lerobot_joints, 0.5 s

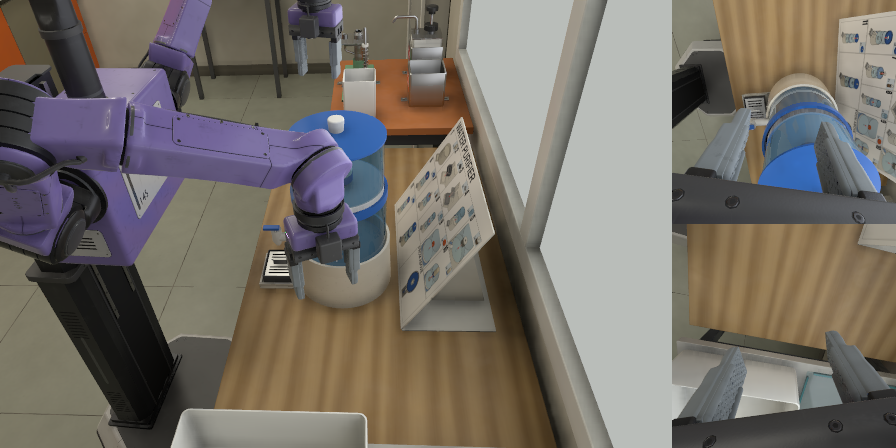R joints 155 26 21 100 -12 -79 112, 501 -245 285, 0 0 -100, 90 44 0, 74. L joints 161 37 45 98 -1 -114 -23, 437 201 432, 0 0 -100, 98 -20 0, 60. Torso joints 678. Base. Camera 609 -789 850, -12 76 -63, 99 12 -5
{"right_j1.pos": 155.3, "right_j2.pos": 26.2, "right_j3.pos": 20.6, "right_j4.pos": 100.4, "right_j5.pos": -12.2, "right_j6.pos": -78.8, "right_j7.pos": 111.6, "right_grip.pos": 79, "left_j1.pos": 160.6, "left_j2.pos": 36.7, "left_j3.pos": 45.2, "left_j4.pos": 97.9, "left_j5.pos": -1.5, "left_j6.pos": -114.4, "left_j7.pos": -23.3, "left_grip.pos": 64, "t1.pos": 678.4, "forward.pos": 0.0, "left.pos": 0.0, "turn_left.pos": 0.0}

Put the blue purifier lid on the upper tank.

{"done": true}
